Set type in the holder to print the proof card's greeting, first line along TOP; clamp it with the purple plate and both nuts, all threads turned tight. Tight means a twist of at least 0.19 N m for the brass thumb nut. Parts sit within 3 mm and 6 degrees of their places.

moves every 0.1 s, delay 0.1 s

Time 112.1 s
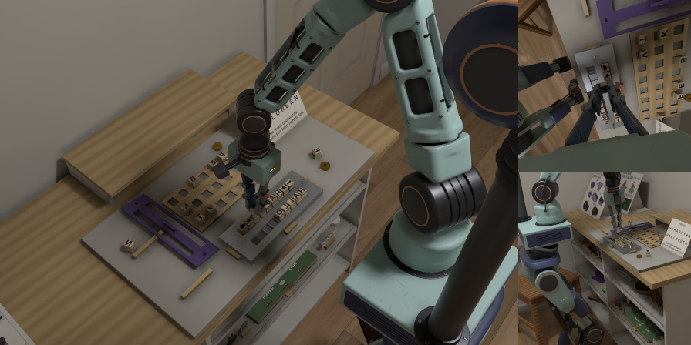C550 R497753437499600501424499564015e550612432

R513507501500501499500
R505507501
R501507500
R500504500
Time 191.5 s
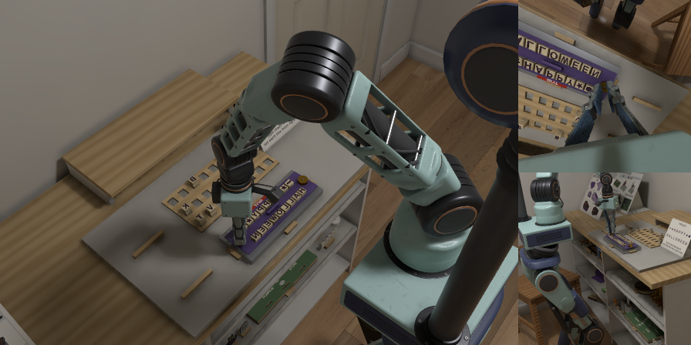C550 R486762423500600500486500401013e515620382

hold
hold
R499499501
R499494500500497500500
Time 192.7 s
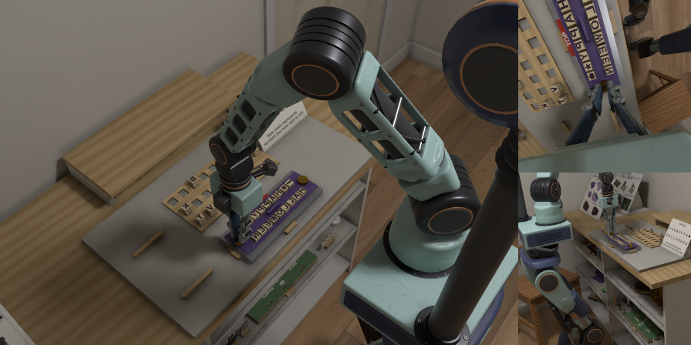C550 R486760423500600500579500439013e520616392

R500500500500441500500
R500500500500441500500
R500500500500442500500
R500500500500442500500
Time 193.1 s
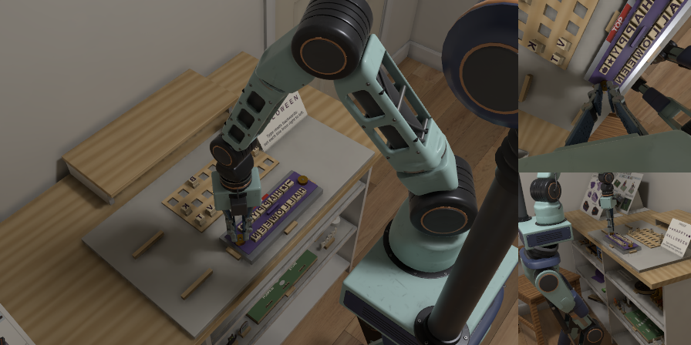C550 R486760423500600500597500523013e523614400

R500500500500442500500
R500500500500442500500
R500500500500441500500
R500500500500441500500
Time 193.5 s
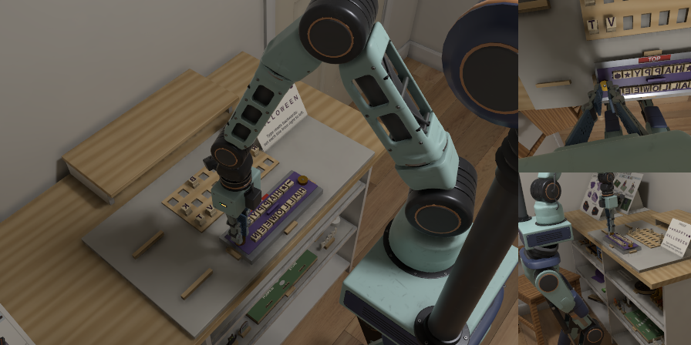C550 R486760423500600500543500590013e526614408

R500501500500442500500
R500501499500442500500
R500500499500441500500
R500500500500442500500
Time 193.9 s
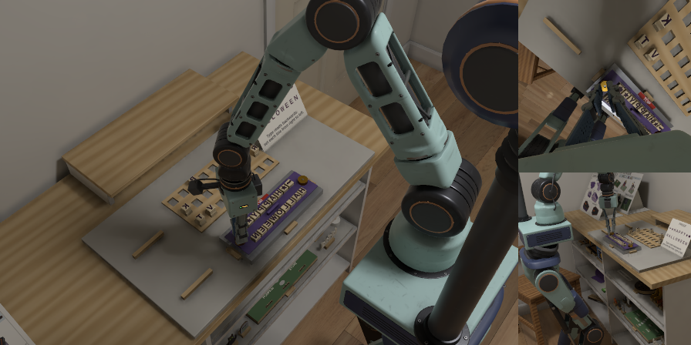C550 R486761423500600500456500590013e529614415

R500500500500441500500
R500500500500442500500
R500500500500441500500
R501501500499441500500
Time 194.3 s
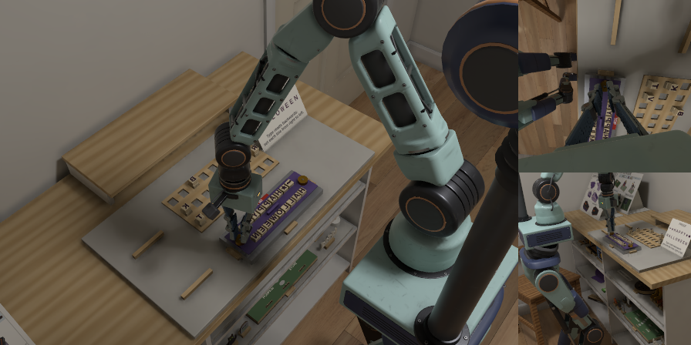C550 R486760423501600500403500523013e532616423

R500501500499442501500e507506518
R500500500500441501500
R500500499500442500500
R501501500500445500500
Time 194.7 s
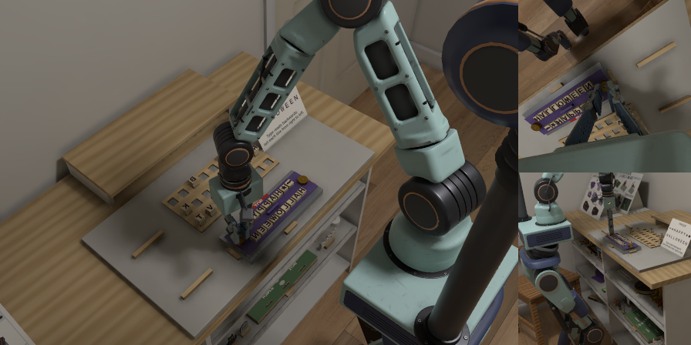C550 R486761423500600500421500439013e535618431

R500505500500466501500
R500509500500492500500
R500507500500523500500
R500504500500548500500
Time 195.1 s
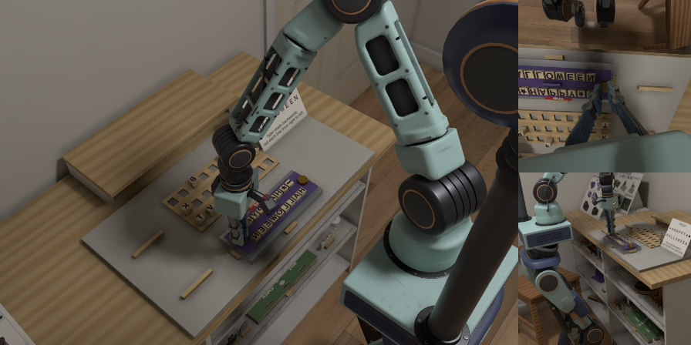C550 R486762423501600500461500408013e536622437

R500504500500558500500
R500504500499560500500
R500504500499561500500
R500504500500561499500
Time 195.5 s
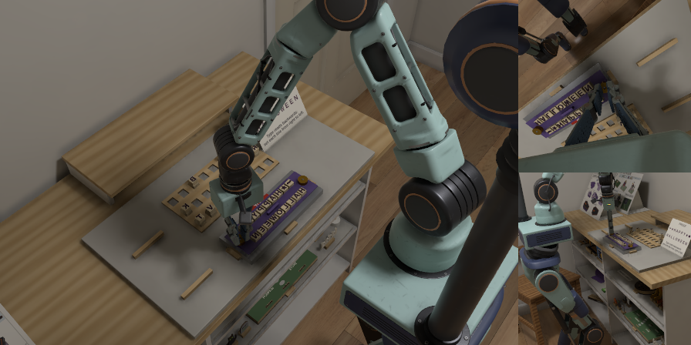C550 R486762423500600500408500462012e532618429

R500504500500561499500
R500504500500561500500
R501504500500560500500
R501504500500560500500
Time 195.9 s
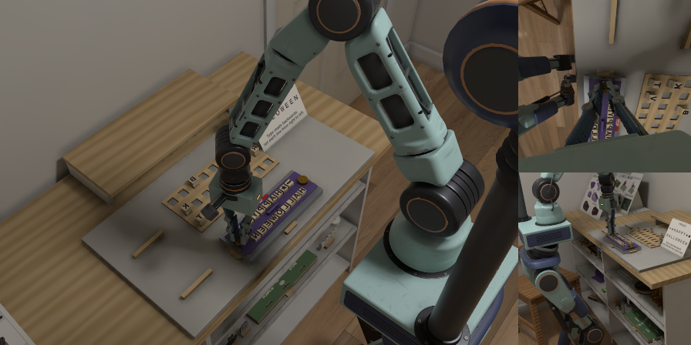C550 R486762423500600500412500548012e529616421

R501504500500560499500
R501504500500561499500
R501504500500561499500
R501504499500561500500
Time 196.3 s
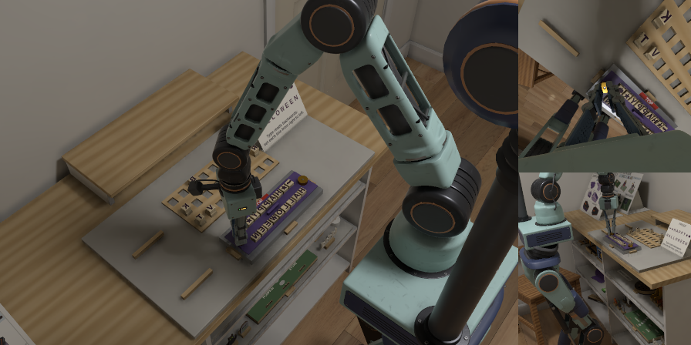C550 R486762423500600500482500598012e526615413

R501504499500561500500
R501505499499561500500
R501505499499560500500
R501505499499560499500
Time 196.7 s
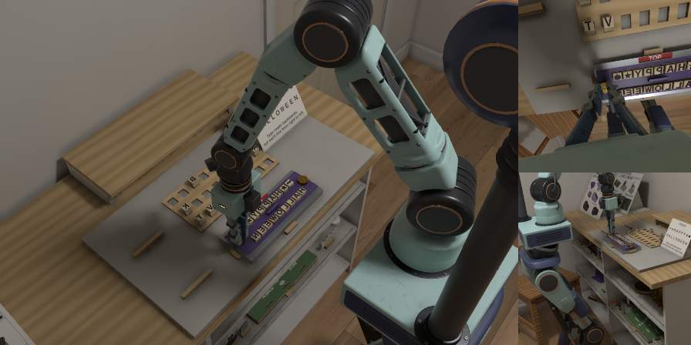C550 R486762423500600500566500575013e523615405

R500505499500560499500
R500505498500560500500
R500505499500560500500
R500505499499560500500
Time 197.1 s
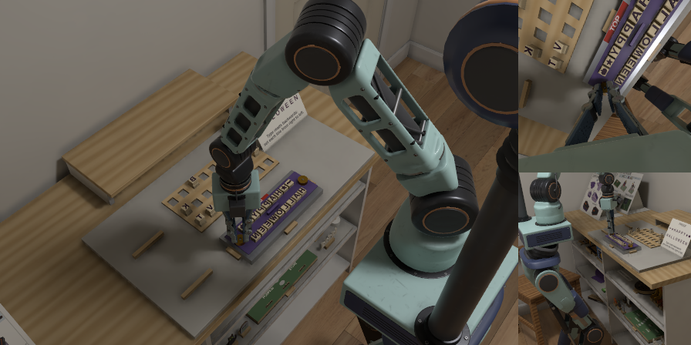C550 R486762423500600500600500496013e520616397

R500505499500561500500
R500505499500561500500
R499505499500561500500
R499505499500560500500
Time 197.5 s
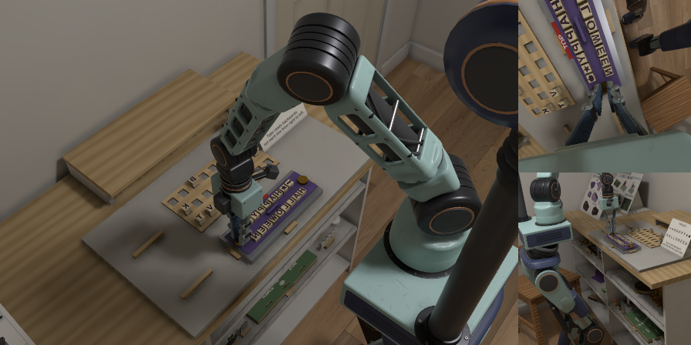C550 R486762423500600500560500420013e517618389

R499505499500560500500
R499505500500557500500
R499505500500535500500
R499505500500514500500
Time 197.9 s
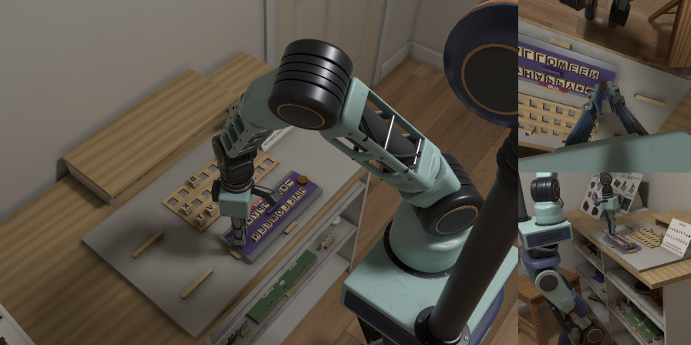C550 R486762423500600500477500403013e514621380

hold
hold
R499499500
R499495500500496500500
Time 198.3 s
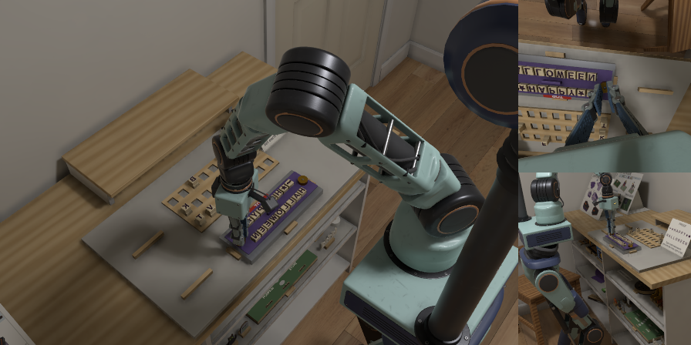C550 R486762423500600500466500406013e514622379

R499494500500476500500
R499497500500454500500
R499499501500443500500
R500499500500442500500
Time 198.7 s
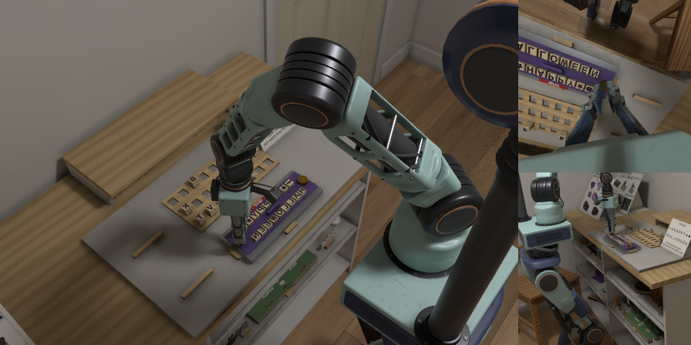C550 R486761423501600500502500400013e516619382

R500500500500441501500
R500500500500441501500
R500500500500442500500
R500500500500442500500
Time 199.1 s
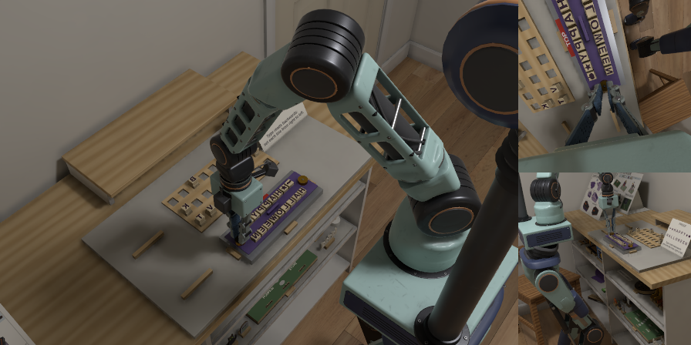C550 R486761423500600500579500439013e520616391

R500500500500441500500
R500500500500442500500
R500500499500441500500
R500500500500441500500
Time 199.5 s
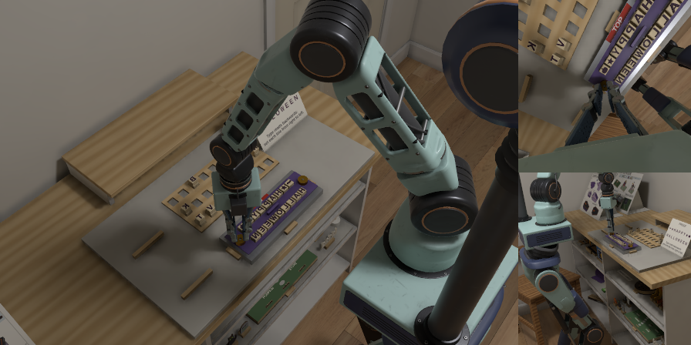C550 R486761423500600500597500523013e523614399

R500500500500442500500
R500500500500442500500
R500500500500442500500
R500500500500442500500
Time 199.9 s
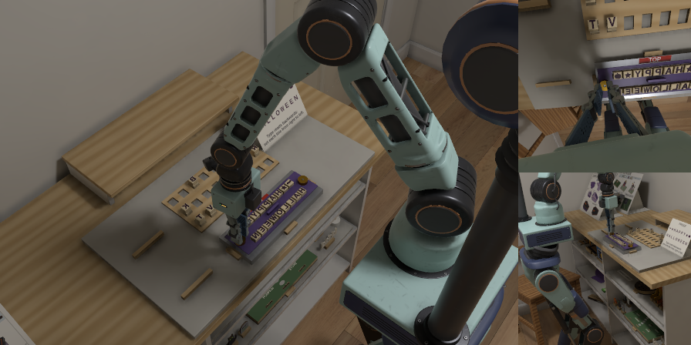C550 R486761423500600500543500590013e525614407

R500501500500442500500e505501514
R500501500500442500500
R500500500500441500500
R500500500500442500500
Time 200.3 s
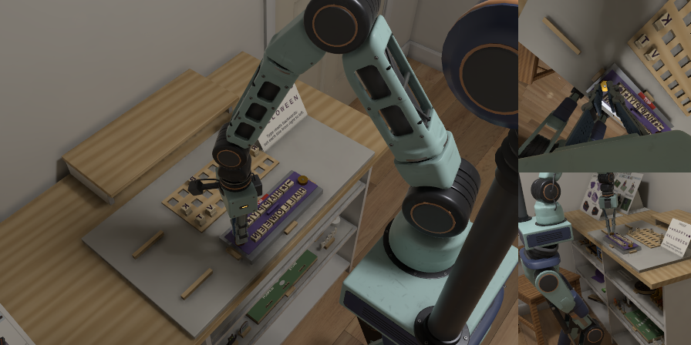C550 R486761423500600500457500590013e528614413

R500500500500441500500
R500500499500441500500
R500500500500441500500
R501501500500442500500
